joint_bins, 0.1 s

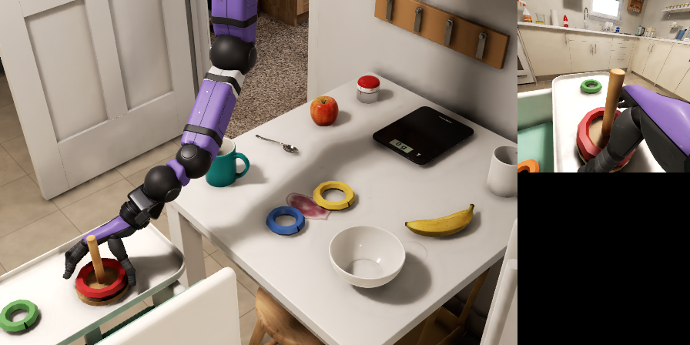R joints 140 3 63 31 -19 59, -455 -216 8, -35 -42 -84, -84 54 9, 93, tips 16 -23 116, 22 110 115, 4 113 118, -12 114 114, -28 107 94. Torso joints 559. Base. Camera -572 -1203 1001, 35 71 -62, 88 -46 -3

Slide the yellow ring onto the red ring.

128 127 130 128 127 127 255 128 128 128 128 129 127 128 128 128 128 128 128 128 128 128 128 128 128 128
